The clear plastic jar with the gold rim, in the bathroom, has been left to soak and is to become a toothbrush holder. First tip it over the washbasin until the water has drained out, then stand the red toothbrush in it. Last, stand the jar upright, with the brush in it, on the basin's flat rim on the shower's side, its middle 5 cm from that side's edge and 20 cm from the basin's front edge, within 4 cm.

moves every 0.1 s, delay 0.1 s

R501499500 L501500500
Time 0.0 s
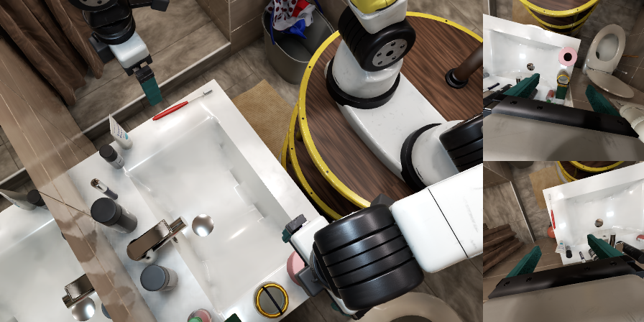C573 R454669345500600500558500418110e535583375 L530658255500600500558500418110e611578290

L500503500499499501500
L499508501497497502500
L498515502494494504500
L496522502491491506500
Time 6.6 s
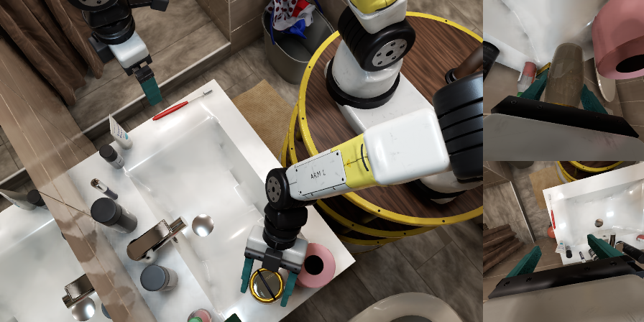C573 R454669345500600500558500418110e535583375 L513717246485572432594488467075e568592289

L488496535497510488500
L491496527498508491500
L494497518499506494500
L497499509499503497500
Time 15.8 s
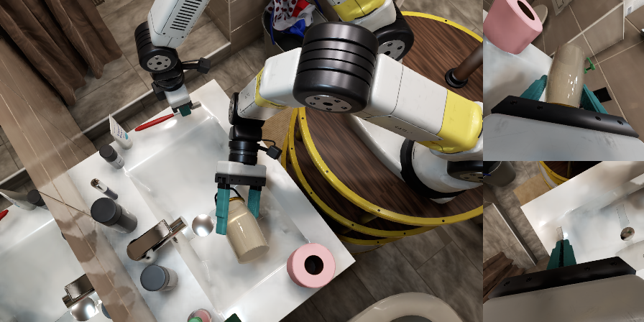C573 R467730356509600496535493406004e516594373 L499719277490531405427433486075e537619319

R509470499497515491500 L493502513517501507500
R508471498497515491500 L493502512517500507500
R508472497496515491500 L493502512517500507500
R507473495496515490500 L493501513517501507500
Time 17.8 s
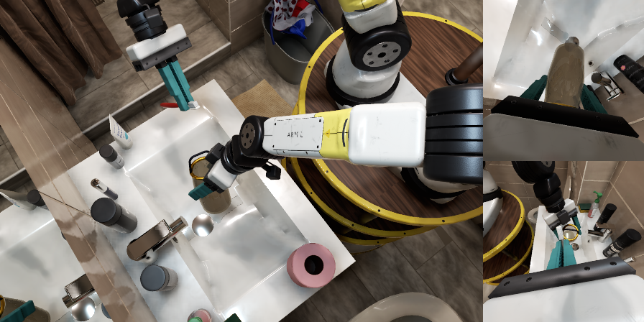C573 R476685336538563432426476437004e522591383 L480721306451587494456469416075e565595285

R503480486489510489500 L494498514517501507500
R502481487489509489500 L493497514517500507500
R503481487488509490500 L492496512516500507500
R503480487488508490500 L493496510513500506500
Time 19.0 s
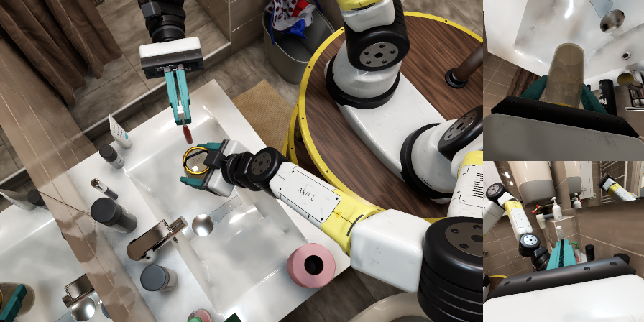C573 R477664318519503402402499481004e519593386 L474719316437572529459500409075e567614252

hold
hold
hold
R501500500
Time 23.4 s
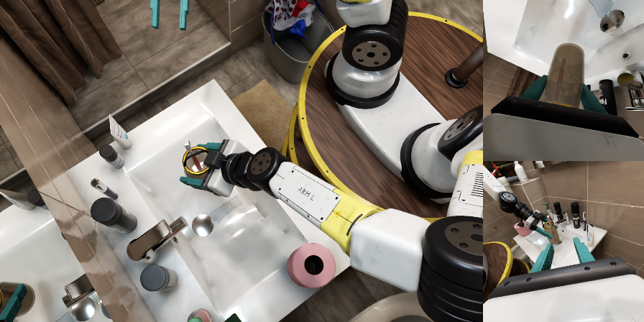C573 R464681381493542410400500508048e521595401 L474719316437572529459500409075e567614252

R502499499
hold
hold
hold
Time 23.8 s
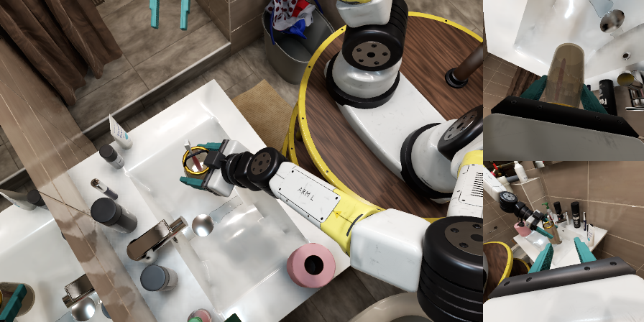C573 R464681381493543410400500508051e521594400 L474719316437572529459500409075e567614252

hold
hold
hold
R502500500
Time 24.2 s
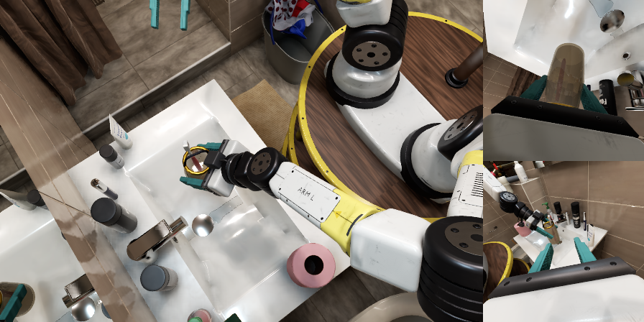C573 R464681381493543410400500508051e521594400 L474719316437572529459500409075e567614252

hold
hold
hold
L495499507
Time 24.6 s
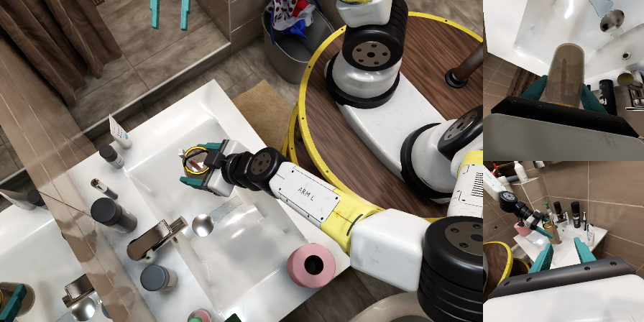C573 R464681381493543410400500508051e521595400 L474719316437572529459500409075e567614252

L488499515500498500500
L479500525500497500500e473503522
L472500532500496500500e467505530
L468500537500495501500e465507534
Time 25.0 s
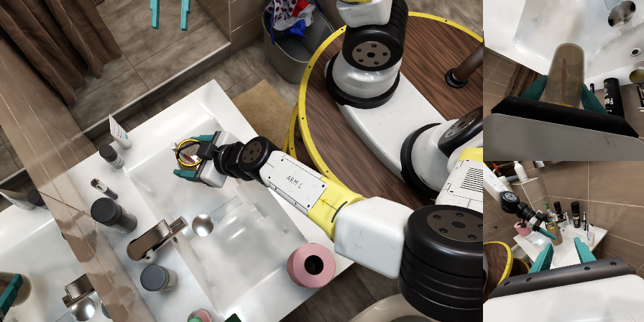C573 R464681381493543410400500508051e521595400 L468720323436572527461500408075e561614257

L468499537500495501500e467508536
L468499538500495500500
L469500536500495500500
L476505528500496501500
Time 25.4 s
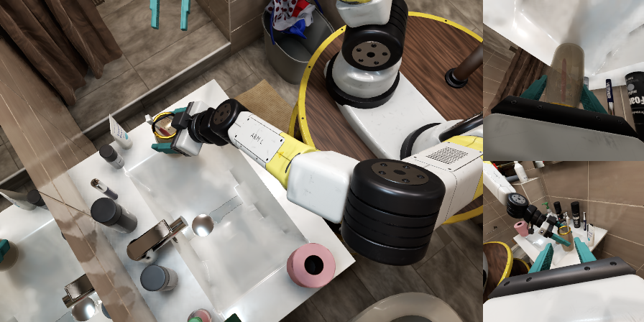C573 R464681381493543410400500508051e521594400 L454720339435572523467500405075e547617273

L484510519500498501500
L493511509
L499510502
L501506499
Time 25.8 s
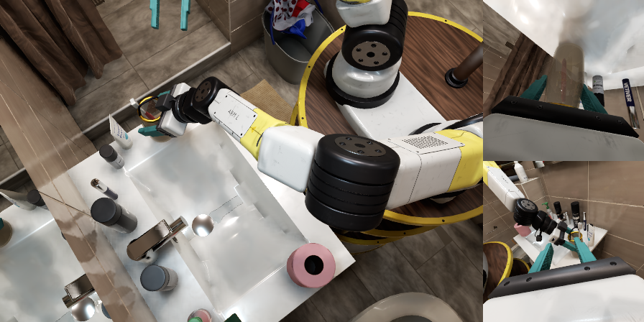C573 R464681381493543410400500508051e521594400 L446724348434572520471500404075e539624281

hold
L502500500
hold
L502500500500500500525
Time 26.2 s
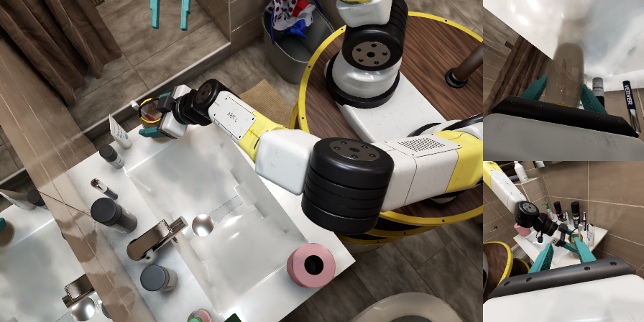C573 R464681381493543410400500508051e521594400 L445726348433572520471500404075e538625281

hold
hold
hold
hold
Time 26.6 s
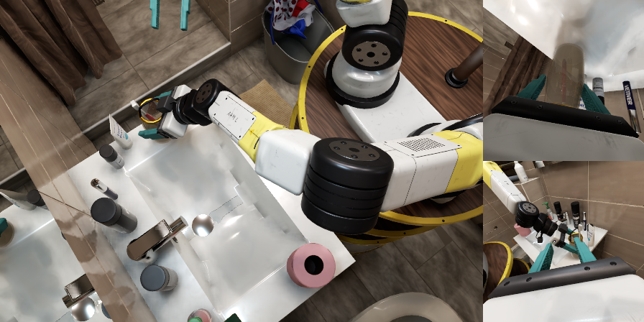C573 R464681381493543410400500508051e521594400 L446726348433572520471500404093e538625281

hold
L502498499
L507493498
L513486496
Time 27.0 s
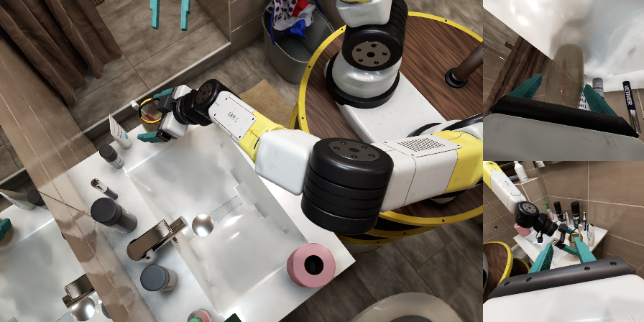C573 R464681381493543410400500508051e521594400 L446726348433572520471500404100e538625280

L519478494
L523473493
L526467493
L527463493e532463502
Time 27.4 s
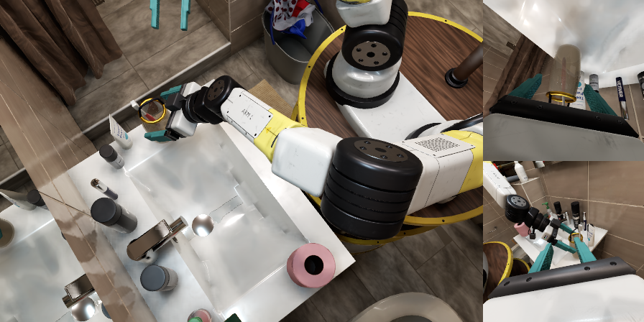C573 R464681381493543410400500508051e521594400 L453718346433572520471500404100e545617278

L527462492
L525463492
L519471494
L513480497
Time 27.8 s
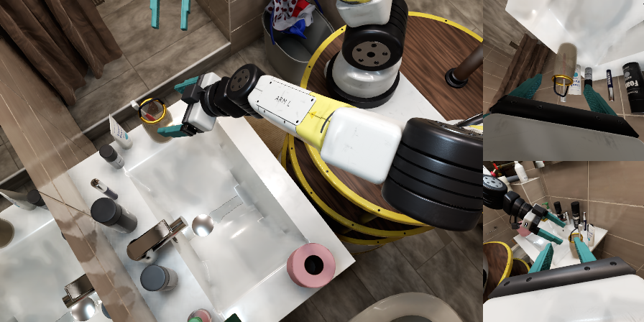C573 R464681381493543410400500508051e521594400 L464702343433572520471500404100e560601278

L507490498
hold
hold
hold
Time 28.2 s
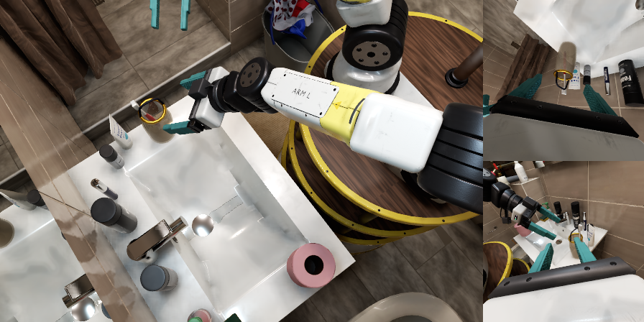C573 R464681381493543410400500508051e521595400 L467696342433572520471500404100e566596280

hold
hold
hold
hold
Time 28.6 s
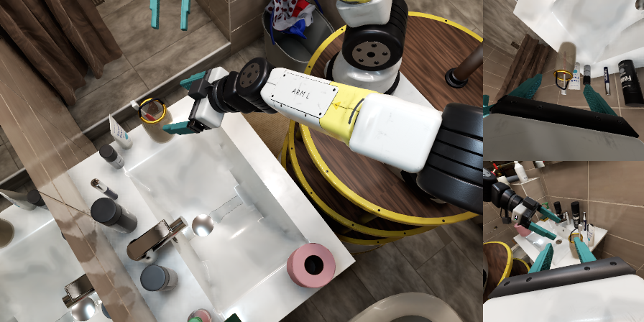C573 R464681381493543410400500508051e521594400 L467696342433572520471500404100e566596280

L502499500
hold
hold
hold
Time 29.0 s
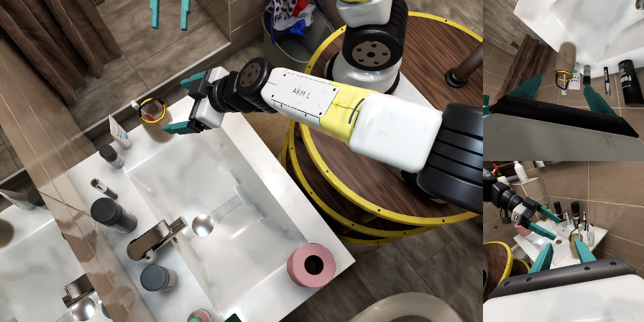C573 R464681381493543410400500508051e521594400 L467696342433572520471500404100e566596280

hold
hold
hold
hold
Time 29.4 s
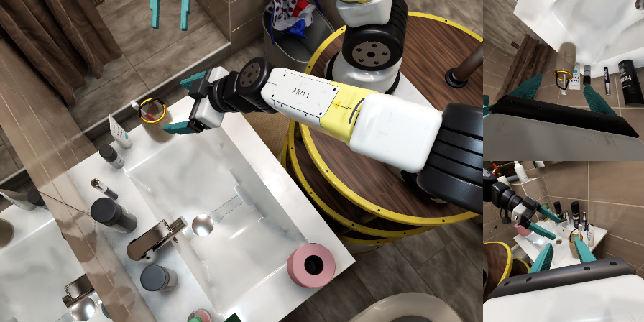C573 R464681381493543410400500508051e521594400 L467696342433572520471500404100e566596280

hold
hold
hold
hold
